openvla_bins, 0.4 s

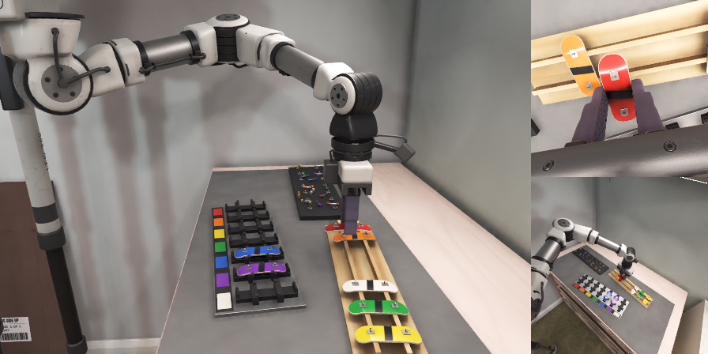R 146 81 694, 2 95 32, -3 32 -95, 27. Base. Camera 375, -2 -95 -31

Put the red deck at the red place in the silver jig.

70 103 188 127 117 124 50 128 128 128
